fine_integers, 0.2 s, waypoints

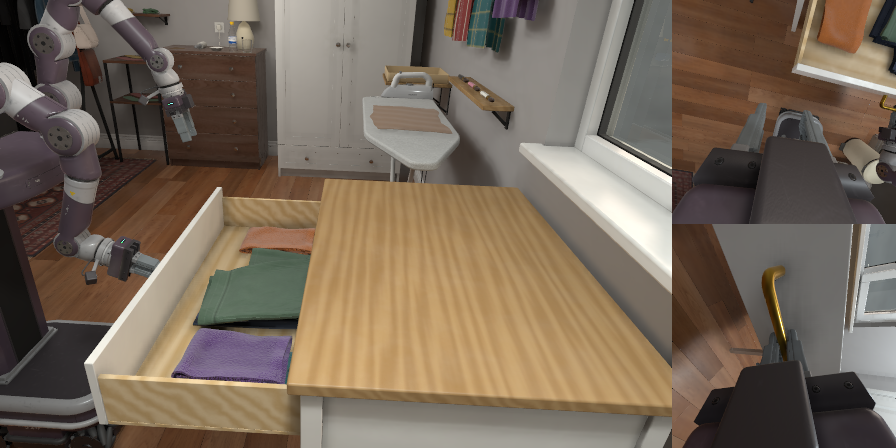R 476 -187 59, 94 0 -33, 33 -2 94, 13. L 423 233 292, 26 3 -97, 6 -100 -2, 49. Base. Camera 938 -1154 680, -3 90 -43, 100 5 3
47610,-18650,5941,14720,14418,10395,1267,42298,23293,29225,-30884,-957,-4080,4933,0,0,0

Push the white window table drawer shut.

49694,-18655,5930,14857,14322,10526,696,42342,23275,29204,-30877,-954,-4057,4934,1,1,3
